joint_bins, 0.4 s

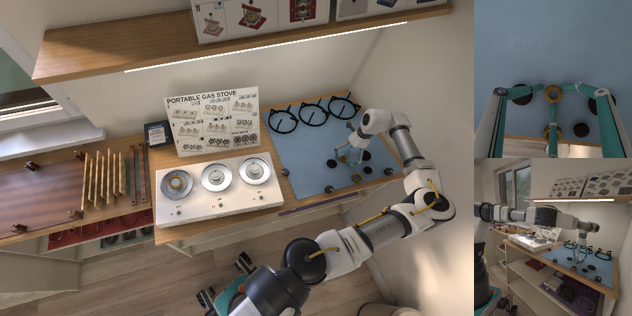R joints 90 113 -92 70 -85 83 -87, 209 -794 820, -1 0 -100, -73 -68 0, 46, tips 0 -30 200, 25 15 200, -25 15 200. Torso joints 257. Base. Head -39 60. Camera 130 -55 1764, 38 -31 -87, -63 -77 -1

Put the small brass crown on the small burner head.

128 128 128 128 128 128 128 47 128 132 128 124 125 128 132 126 128 128 128 128 128 128 128
